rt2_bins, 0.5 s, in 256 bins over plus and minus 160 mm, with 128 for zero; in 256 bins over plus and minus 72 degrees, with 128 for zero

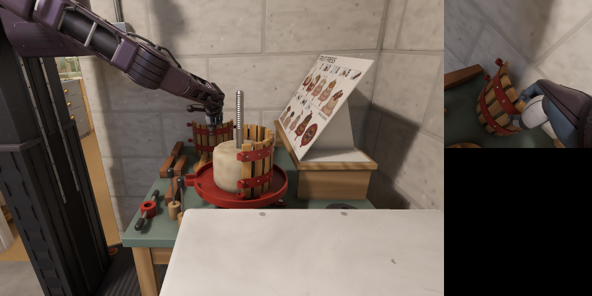R 434 193 115, -1 13 -99, -6 99 13, 10, tips 13 27 105, 18 49 106, 3 50 105, -10 53 102, -23 62 92. Base. Camera 523 -737 423, -5 92 -38, 100 4 -3

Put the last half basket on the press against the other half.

0 128 128 147 128 128 128 255 129 136 124 128 123 126 128 125 127 128 126 128 128 128 128 128 128 128
